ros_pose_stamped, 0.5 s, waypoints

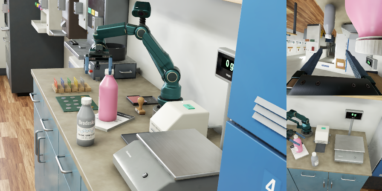R 350 54 248, 26 91 -32, -96 28 1, 80. Camera 798 1643 680, -36 -88 -30, -93 36 6
pose: {position: {x: 0.3501, y: 0.0539, z: 0.2485}, orientation: {x: -0.487, y: 0.652, z: 0.352, w: 0.462}}
gripper: {position: 0.0797}

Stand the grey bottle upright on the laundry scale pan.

pose: {position: {x: 0.4233, y: 0.1587, z: 0.1838}, orientation: {x: -0.516, y: 0.635, z: 0.362, w: 0.447}}
